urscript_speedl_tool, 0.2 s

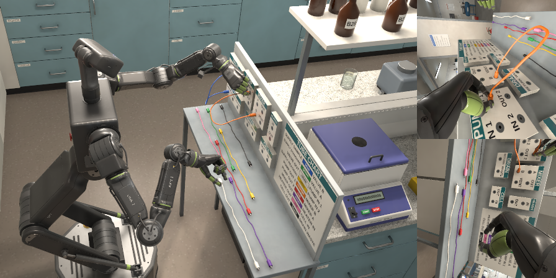R 137 1228 1177, 65 60 -47, 58 0 81, 11, tips 15 28 125, 15 65 126, 7 44 74, -10 40 66, -21 39 60. L 240 1094 1582, 74 65 18, -23 -1 97, 2, tips 17 -35 124, 16 -59 126, 7 -45 62, -11 -43 56, -22 -42 51. Base. Camera 1373, 5 66 75, 100 -7 0

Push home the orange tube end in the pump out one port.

speedl(in_tool([0.000, 0.001, 0.001, 0.00, 0.00, 0.00]), a=5) # right
rq_move(225) # right
set_thumb([0.000, 0.000, 0.000]) # right
set_index([0.000, 0.000, 0.000]) # right
set_middle([0.000, 0.000, 0.000]) # right
set_ring([0.000, 0.000, 0.000]) # right
set_little([0.000, 0.000, 0.000]) # right
speedl(in_tool([0.021, -0.003, -0.018, -0.03, -0.38, -0.01]), a=5) # left
rq_move(238) # left
set_thumb([0.001, 0.022, 0.001]) # left
set_index([-0.001, -0.024, 0.002]) # left
set_middle([0.000, 0.000, 0.000]) # left
set_ring([0.000, 0.000, 0.000]) # left
set_little([0.000, 0.000, 0.000]) # left
set_base([0.000, 0.000, 0.00])
